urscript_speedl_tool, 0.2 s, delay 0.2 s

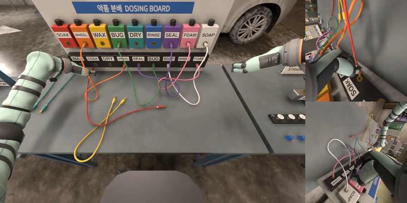R 305 253 341, 1 59 80, -95 27 -18, 0, tips 15 32 90, 16 48 92, 5 37 62. L -347 412 503, -4 59 80, -95 -28 16, 5, tips 16 -37 103, 15 -55 94, 3 -54 107. Base. Head 0 45. Camera 1328, 0 81 58, 100 0 0

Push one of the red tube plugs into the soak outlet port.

speedl(in_tool([0.000, 0.000, 0.000, 0.00, 0.00, 0.00]), a=5) # right
rq_move(255) # right
set_thumb([0.000, 0.000, 0.000]) # right
set_index([0.000, 0.000, 0.000]) # right
set_middle([0.000, 0.000, 0.000]) # right
speedl(in_tool([0.000, 0.000, 0.003, 0.00, 0.00, 0.00]), a=5) # left
rq_move(255) # left
set_thumb([0.000, 0.000, 0.000]) # left
set_index([0.000, 0.000, 0.000]) # left
set_middle([0.000, 0.000, 0.000]) # left
set_base([0.000, 0.000, 0.00])
set_head([0.00, 0.00])
